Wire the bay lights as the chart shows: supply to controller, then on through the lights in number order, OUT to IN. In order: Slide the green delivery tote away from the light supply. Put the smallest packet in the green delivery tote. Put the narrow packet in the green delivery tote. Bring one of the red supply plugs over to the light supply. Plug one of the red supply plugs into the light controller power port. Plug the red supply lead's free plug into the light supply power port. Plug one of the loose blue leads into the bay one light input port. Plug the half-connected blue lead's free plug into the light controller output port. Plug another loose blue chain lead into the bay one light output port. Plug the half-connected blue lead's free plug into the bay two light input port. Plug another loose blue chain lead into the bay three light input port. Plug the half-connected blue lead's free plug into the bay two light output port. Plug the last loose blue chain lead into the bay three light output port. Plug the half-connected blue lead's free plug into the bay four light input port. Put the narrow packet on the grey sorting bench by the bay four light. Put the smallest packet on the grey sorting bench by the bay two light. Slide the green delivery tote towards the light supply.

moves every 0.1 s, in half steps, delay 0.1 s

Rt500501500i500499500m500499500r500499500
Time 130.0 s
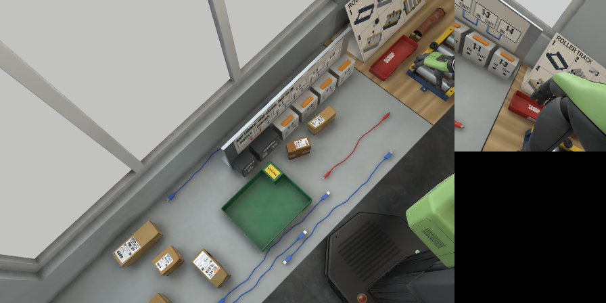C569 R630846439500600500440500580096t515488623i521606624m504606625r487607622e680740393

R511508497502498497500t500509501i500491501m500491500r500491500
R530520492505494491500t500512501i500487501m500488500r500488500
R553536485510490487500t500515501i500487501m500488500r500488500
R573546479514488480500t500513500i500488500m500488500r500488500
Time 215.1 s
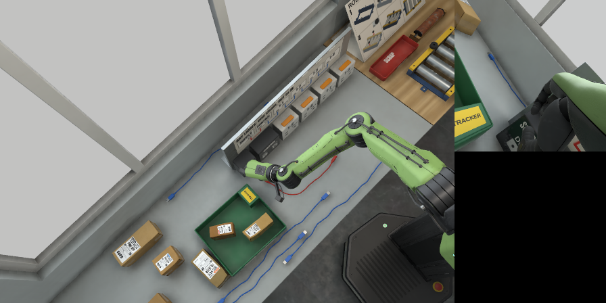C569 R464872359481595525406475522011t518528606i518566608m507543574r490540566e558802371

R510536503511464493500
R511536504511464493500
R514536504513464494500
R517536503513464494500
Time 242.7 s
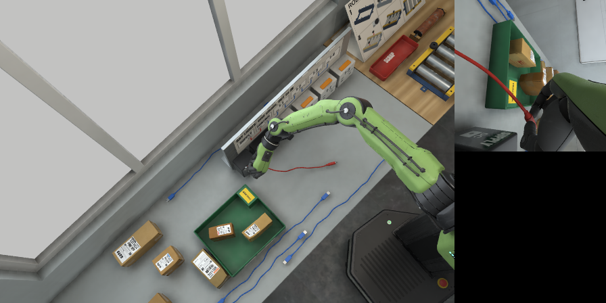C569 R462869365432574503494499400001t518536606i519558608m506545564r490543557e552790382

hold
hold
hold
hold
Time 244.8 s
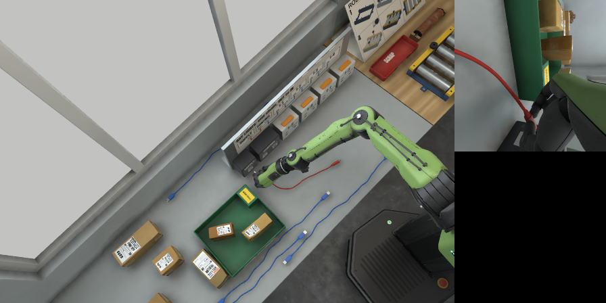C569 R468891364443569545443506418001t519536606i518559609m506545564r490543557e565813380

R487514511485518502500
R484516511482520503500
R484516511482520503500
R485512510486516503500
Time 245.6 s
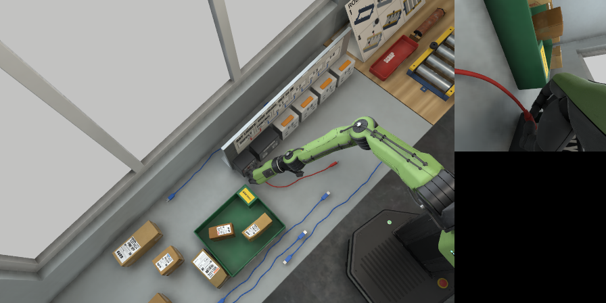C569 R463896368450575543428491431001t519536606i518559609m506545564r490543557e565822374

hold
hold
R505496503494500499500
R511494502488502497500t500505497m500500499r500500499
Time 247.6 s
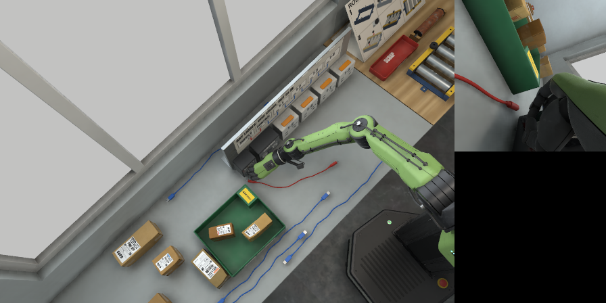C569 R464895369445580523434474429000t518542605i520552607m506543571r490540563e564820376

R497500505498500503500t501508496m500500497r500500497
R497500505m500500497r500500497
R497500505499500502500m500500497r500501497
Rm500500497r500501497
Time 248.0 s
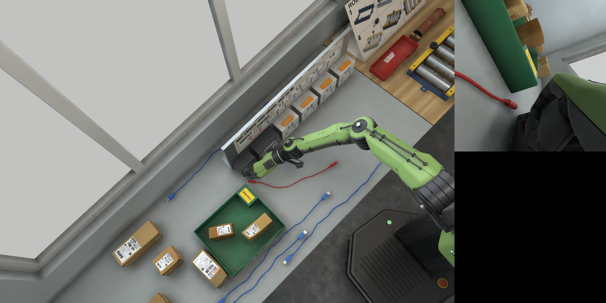C569 R463895369443579522435473429000t517542606i519552608m506543568r490541559e564821375

Rm500500497
Rr500501498
Rm500501498
R501500503498500499500m500501499
R508494495496500495500t501503498i501497497m500500502r500500501
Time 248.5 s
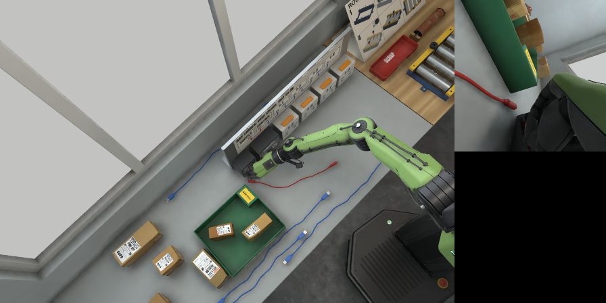C569 R462895369442579521435472429000t517542606i519552608m507544563r490542556e564821375

R516484489492498490500t500494501i499507499m500500504r500499504
R520468482490494485500t500487501i498513500m500500509r500499507
R518454481490492482500i498512501m500500507
R509450482491498480500t500492501m500500505r500499505
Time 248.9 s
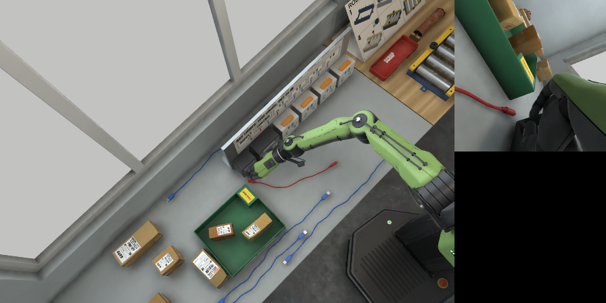C569 R466890366450585515435474428007t517531606i518563608m507544572r490541563e563812380

R497456486494508483500t500497500
R487470490503522488500m500500502
R487480495509532493500
R495488497508536498500
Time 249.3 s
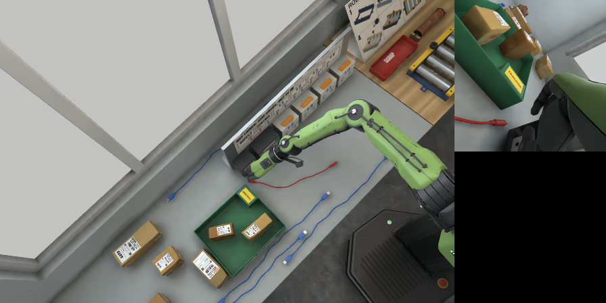C569 R465883364460589521424480438011t517529606i517565608m507544574r490540565e559801383

R501492498509538501500
R508494502509538501500
R514492504508538502500
R519492507508538502500
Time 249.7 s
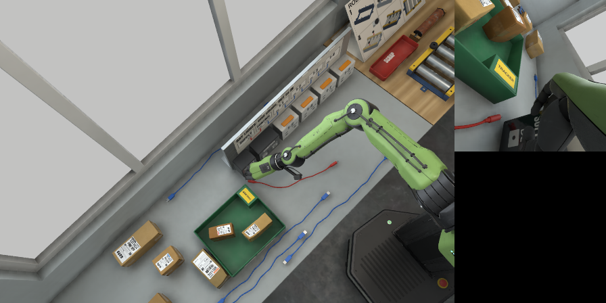C569 R466882365467587536410483459011t517529606i517566608m507544574r490540565e558800383

R523490509508538502500
R528488512507536504500
R529486515507536504500
R532488517509538505500
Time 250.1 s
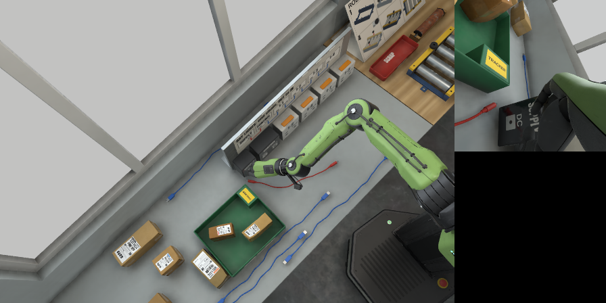C569 R472879368476585547403482483011t517529606i517566608m507544574r490540565e559800383

R538488518509538505500
R541486517506538506500
R543484518508538507500
R544484519508538507500
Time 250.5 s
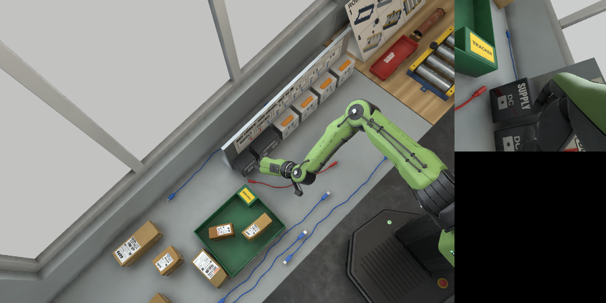C569 R480876372487582556403478509011t517529606i517566608m507544574r490540565e560803383

R547482519508536507500
R545484518508532507500
R542484516508530507500
R532488512507524504500
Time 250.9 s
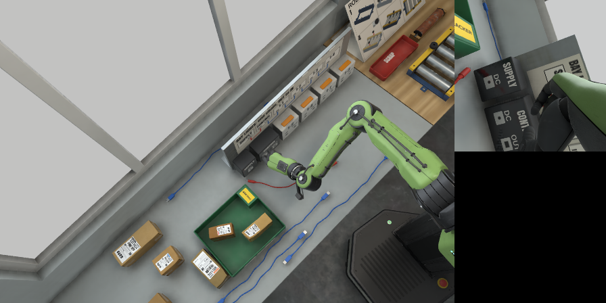C569 R490873376497578562409472530011t517529606i517566608m507544574r490540565e561805383

R521490508505516503500
R511496504
R503498502
hold
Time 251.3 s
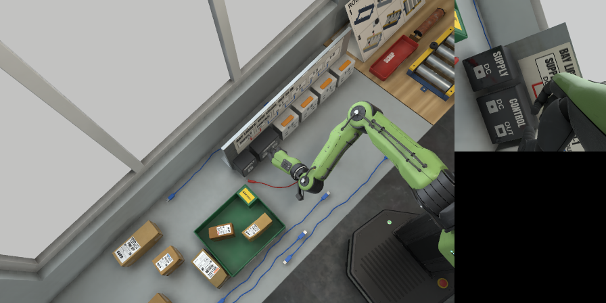C569 R493872377500577564412470536011t517529606i517566608m507544574r490540565e562805383

hold
R524510498500506496500
R552522499502510489500
R581530497503514483500
R596532495505514480500
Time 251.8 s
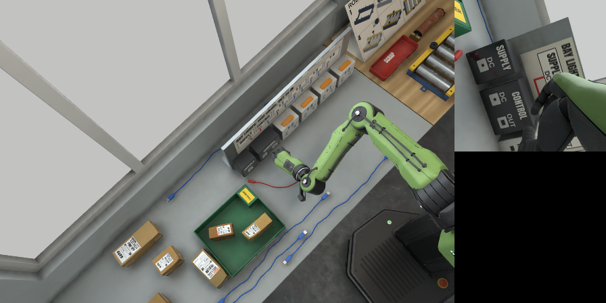C569 R500875377507576564412474540011t517529606i517566608m507544574r490540565e566809383

R606532494503516479500
R608530495502516480500
R605536495500514481500
R603544496497514482500
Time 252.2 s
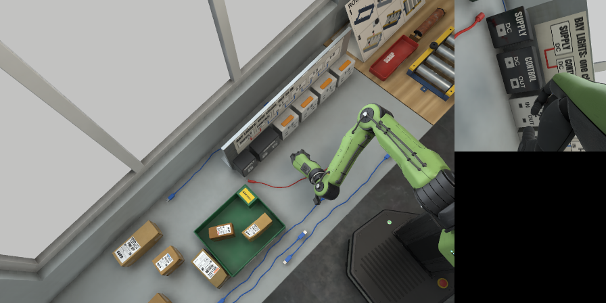C569 R522881375524573564414485549011t517529606i517566608m507544574r490540565e575815384

R591552496493518484500
R576554494491518488500
R553544492493516491500
R536532494495512492500
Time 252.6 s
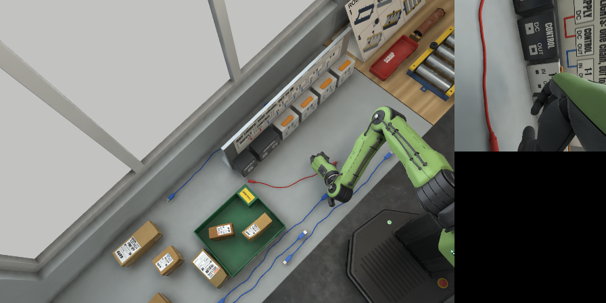C569 R540891374538573557419497559011t517529606i517566608m507544574r490540565e585822382

R518518497
R505508499498502499500
R501502498
hold
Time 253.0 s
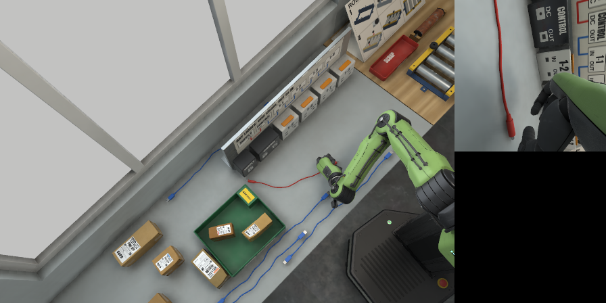C569 R544894374542573554421499562011t517529606i517566608m507544574r490540565e587824381

R500498500
R500488500e500490500
R500472500e500474500
R500456500e500458500
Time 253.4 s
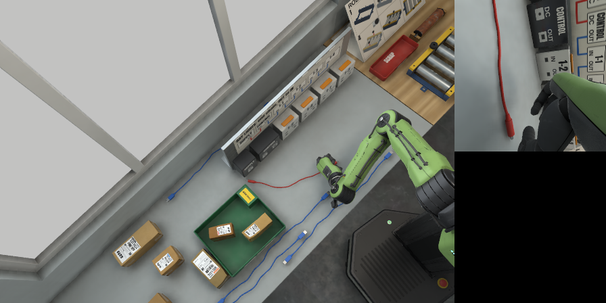C569 R544892373542573554421499562011t517529606i517566608m507544574r490540565e587821381

R500448500e499450502
R500444500e499448502
R500450500e499452502
R499462502e501460498
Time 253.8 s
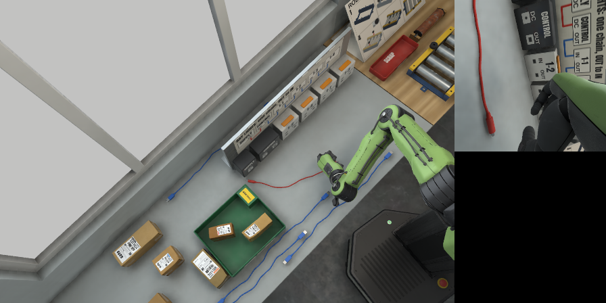C569 R544881373542573554421499562011t517529606i517566608m507544574r490540565e587811381

R501482503
R502494501
hold
hold
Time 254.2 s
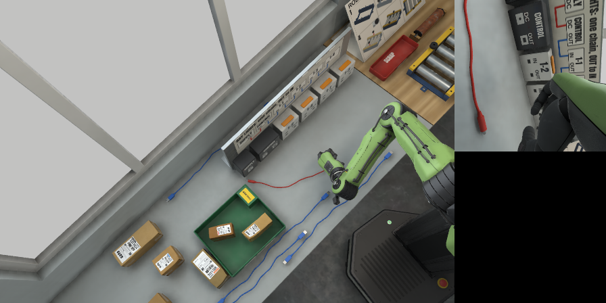C569 R544879374542573554421499562011t517529606i517566608m507544574r490540565e587808381

hold
R500518500499508502500
R502538501495518504500
R502556504494524506500
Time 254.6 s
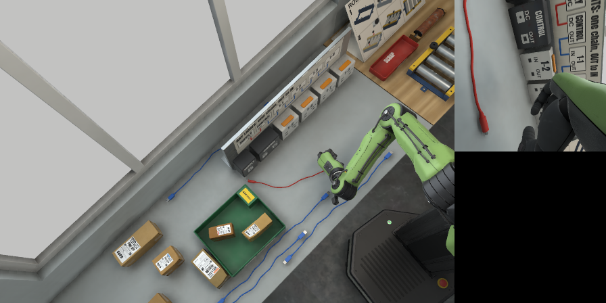C569 R544882374544574551425499566011t517529606i517566608m507544574r490540565e588811379

R502564504494526506500
R504568505494528506500
R505564503495526504500
R503556502495522504500
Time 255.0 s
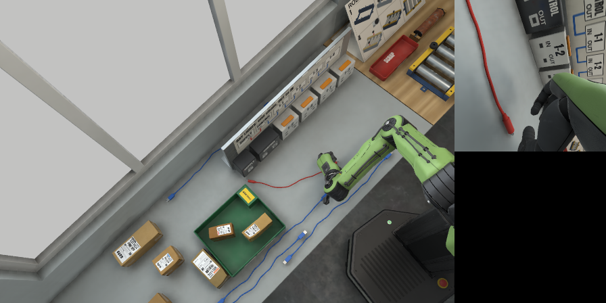C569 R545896374550577539439499579011t517529606i517566608m507544574r490540565e589820371

R502544501496516502500
R502532501496508502500
R502522501496504502500
R501512503
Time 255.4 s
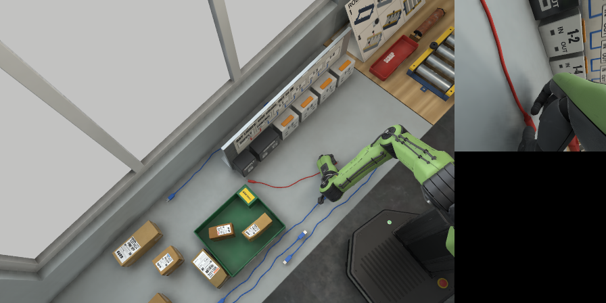C569 R545904374552579533446500584011t517529606i517566608m507544574r490540565e589824367

R500504500
hold
hold
Rt500505500i500495500
hold
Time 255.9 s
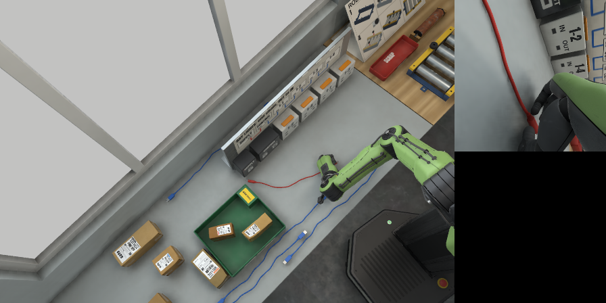C569 R545904374551579533446500584010t517530606i517565608m507544574r490540565e589824367

Ri501495500
Ri500495500
Rt500501500i500495500
Rt500501500i500495500
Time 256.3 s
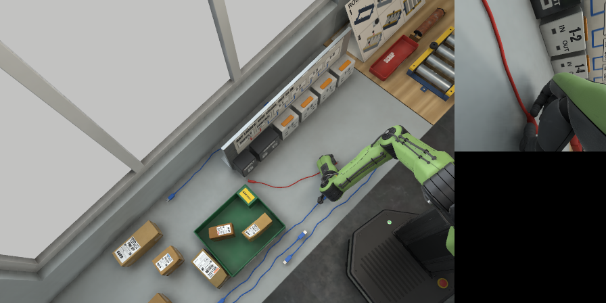C569 R545904374551579533446500584003t517534606i518559608m507544574r490540565e589824367

Rt500503500i500500501
Rt500500499i500498499m500500499
Rt501504497i501495497m500500497r500500498
Rt502507496i502492496r500500497
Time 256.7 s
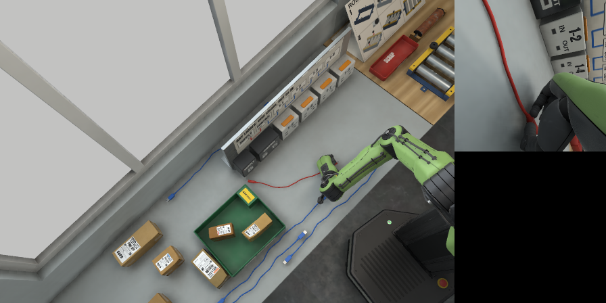C569 R545904374551579533446500584001t517534606i518558607m507544573r490540565e589824367

Rm500500497
Rt501509496i501491496m500500497r500500497
R500494500m500500497r500500497
R500480500504498498500m500500497
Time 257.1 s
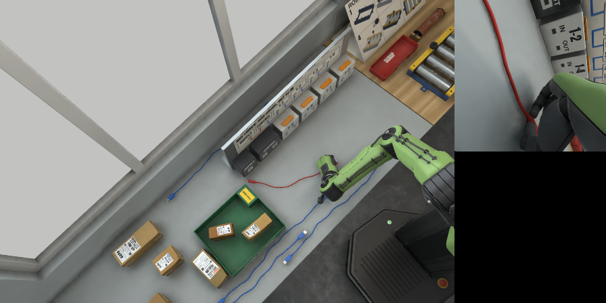C569 R545904374551579533446500584001t518535606i518557608m507544569r490540561e589824367

R504466505506494494500t501507496i502493496m500500497r500501497
R513460510508488491500t500505498i501495498m500500497
R524458519508482484500t500504498i500496498m500500497r500501497
R534454529509476477500i500496498r500501498
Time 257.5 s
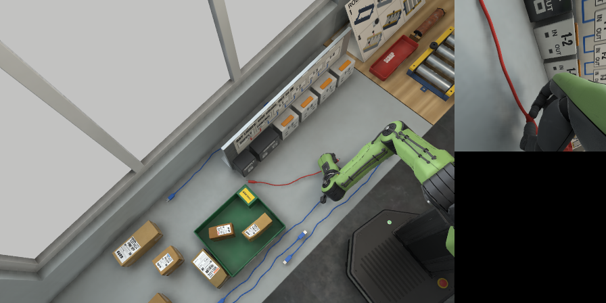C569 R548896376553574541439500579001t517534606i518557608m507544565r490542558e590820371

R538454534510474476500m500501498r500501499
R541458536511474474500
R540462538509474473500
R537466539509474473500
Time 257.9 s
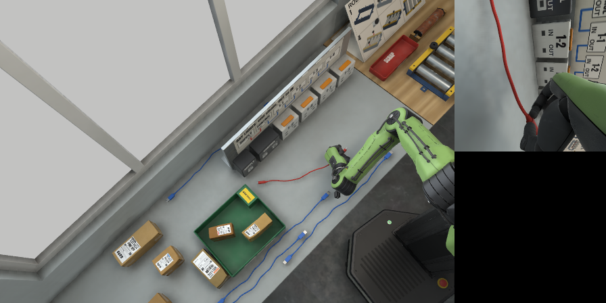C569 R556887384556561556426507567002t517534606i518557608m507545563r490542557e593811380

R530472536507474472500
R521476538506474471500
R504478537506472474500
R481478535504470477500
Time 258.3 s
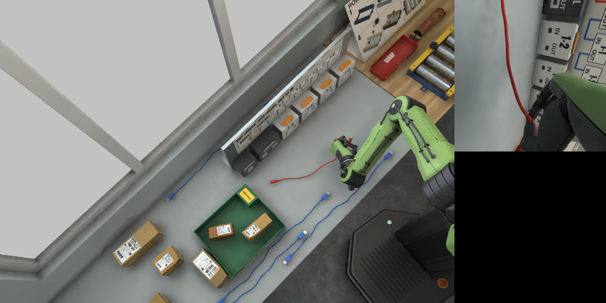C569 R560881393555547569417520552002t517534606i518557608m507545563r490542557e593802385

R460480532504468481500
R445484530503466483500
R434490526500466484500
R424496522499466486500
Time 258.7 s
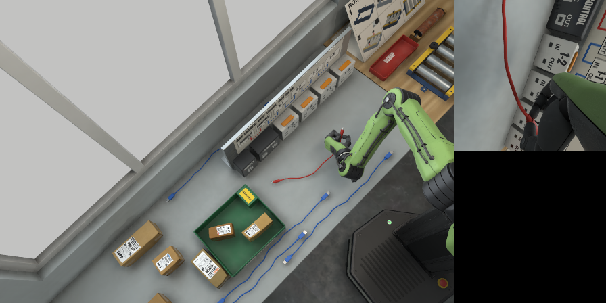C569 R549877400543539581410531532002t517534606i518557608m507545563r490542557e586795388

R413500518497464486500t501505497i501495497
R405502511494464490500t501506497i501494497r500501499
R398500500493468496500t501507497i502493496
R395494489492474502500t501508496i502492496m500500499
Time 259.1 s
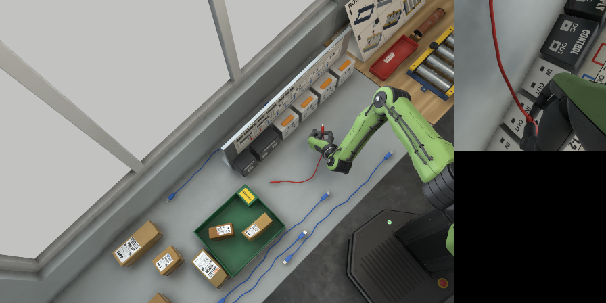C569 R530878402525539588408538509002t518534606i519557608m507545563r490543556e578792388

R395490477490480508500t501509496i502491495
R398488465487484511500
R400492457483486513500t501510496
R404498450480488514500i500491495
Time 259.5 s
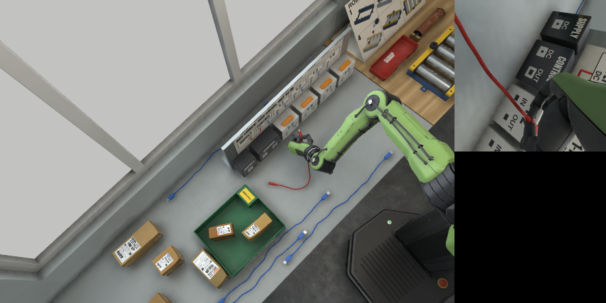C569 R508877396511548587405532494001t518535606i520557608m507545562r490543556e572795385

R412512445476490513500
R421528441471492513500
R433542444468494511500
R446550447471494510500
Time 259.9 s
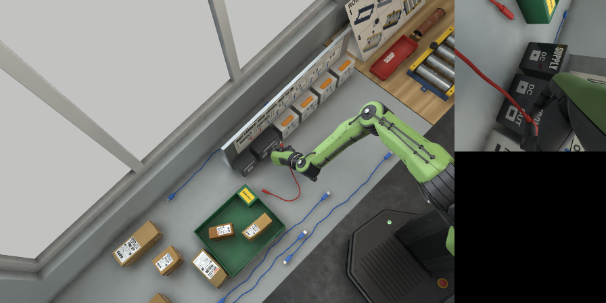C569 R490883384502564577404521484001t517535607i518557608m507545562r490543556e569806378

R460546458475496506500
R472536469483498506500
R485520482489498503500
R493508491t501507496i501493496
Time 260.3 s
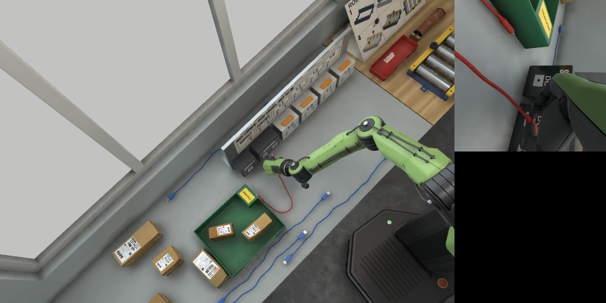C569 R483891377498573568403515480001t517535607i518557608m507545562r490543556e569814371

R501502498t501504498i501495498
hold
Rm500500501
Rr500499501
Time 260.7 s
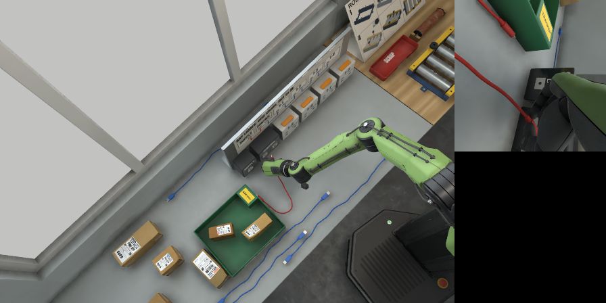C569 R484891377497574567403515480002t518534607i519557608m507545563r490543556e569814371

R500500500499498502500
R500502500496490502500
R501504503496482502500
R500506504493474503500
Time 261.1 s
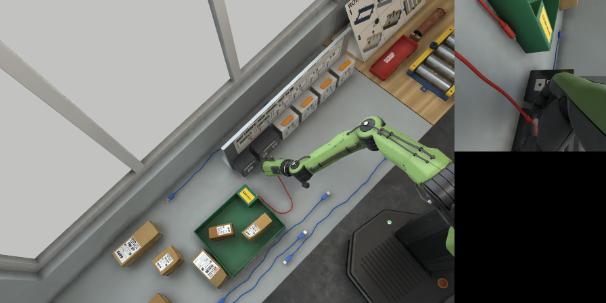C569 R483891377492575566405513473002t518534607i519557608m507545563r490542557e570812372

R499506506491466504500
R500508504488464504500
R499508506485464505500
R496510507484464507500
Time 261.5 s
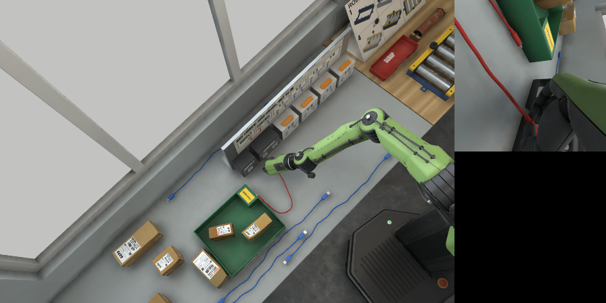C569 R482893378474579556414507450002t518534607i519557608m507545563r490542557e571807377

R496510507481466508500
R499508506483472509500t500505497i501495497
R499506506486480508500i501496497
R497508505491488507500
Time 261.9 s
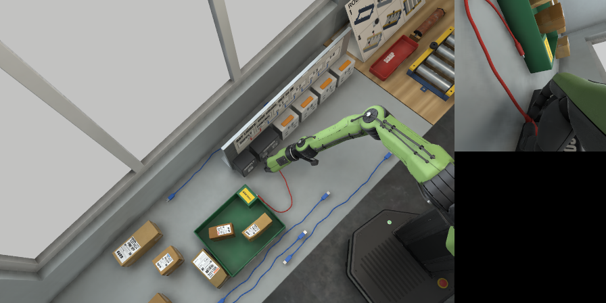C569 R481895379460583540426496433002t518534607i519557608m507545563r490542557e572807378

R495510504496494507500t500505498
R496508502
hold
hold
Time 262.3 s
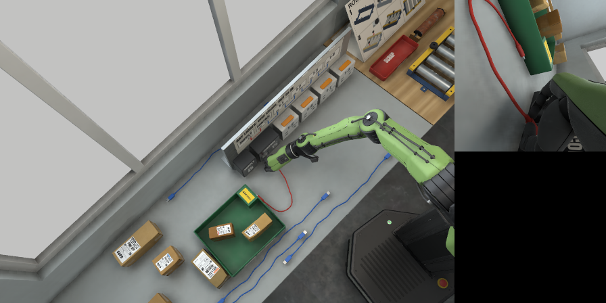C569 R480897379457582537428493431001t518534607i519557608m507545563r490542557e571809376

hold
R500498500496502500500
R499498502492502502500
R499500502489500503500
R499500502491500504500
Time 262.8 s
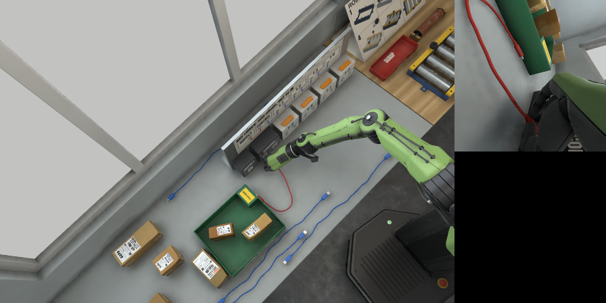C569 R480897379456583534427490432001t518534607i519557608m507545563r490542557e571810375

R499500502493500503500
R498498503
R498500503499500502500
R495498504499500502500
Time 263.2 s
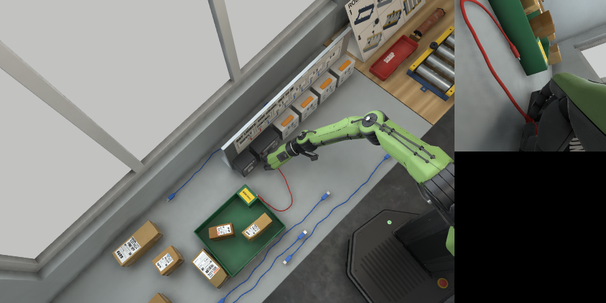C569 R480897380455584531427486433001t517534607i519557608m507545563r490542557e571810375

R495500504498500503500
R495500504
R495500504499500502500i500495498
R497500505499500502500t501506497i501494497
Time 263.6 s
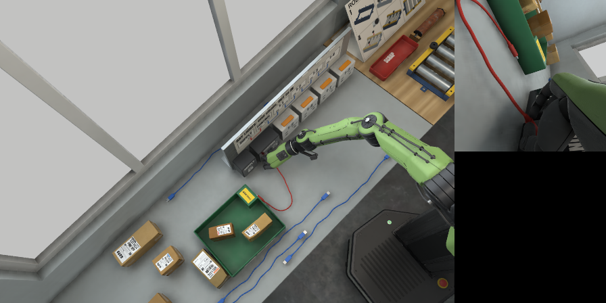C569 R479897380454583530428484433002t518534607i519557608m507545563r490542557e570811374

R497500505t500507497i501493497r500501499
Rt500508496i501493496
Rt500509495i502492495m500500499
Rt500510495i502491495
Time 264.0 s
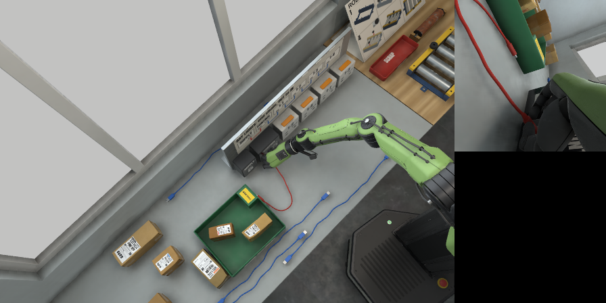C569 R478897381453583530428483433002t519534607i519556608m507545563r490543556e570811373

Rt500513493i502489493
R500498500t501518489i503484489m500500501
Rt501522486i503481486
R500498500
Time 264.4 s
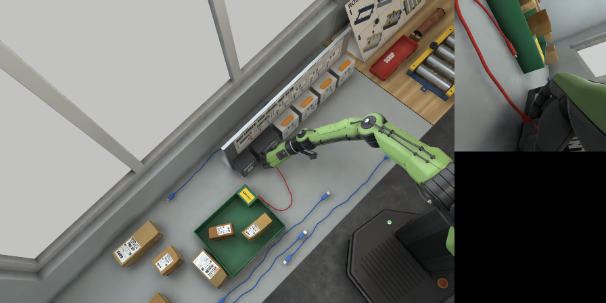C569 R478897381453583530428483433001t519534607i519556608m507545563r490543556e570811373

R499498502i504481486m500500499
R498498503499500502500
R497498505t502523485
R495498509498502503500
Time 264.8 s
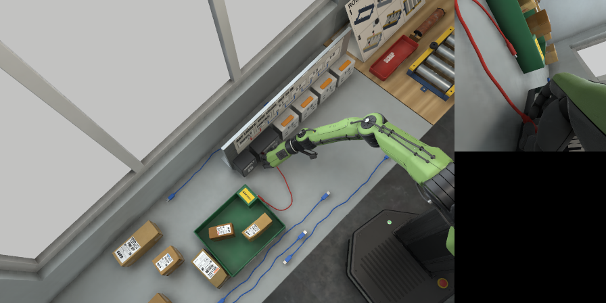C569 R478897382453583529428482433001t518534607i519556608m507545563r490543556e570812373

R492498509
R494498510498500503500
R493498512498500503500
R492500514498502503500t501523484i504482489
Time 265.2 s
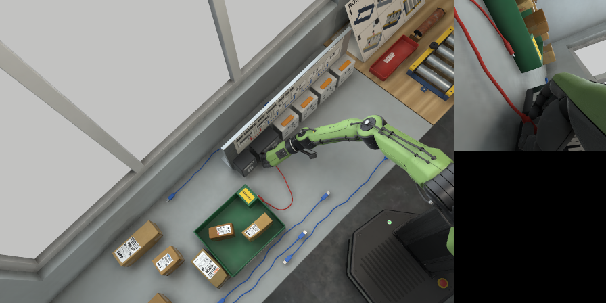C569 R478896382451583528428480433001t520534608i519555606m507545562r490543556e569813372

R490500513
R493500512501500503500
hold
hold
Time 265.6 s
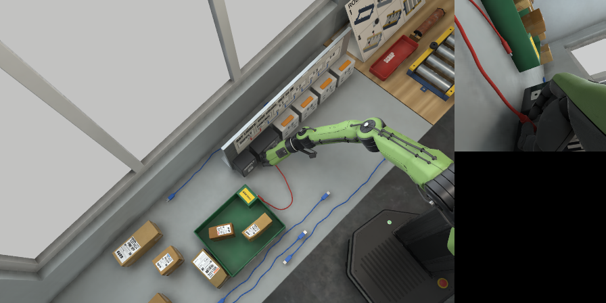C569 R477896383449582527428477434001t520534608i519555606m507545562r489543556e568814370

hold
hold
R492498505501500498500
R495496501502500497500
R497496498503500495500
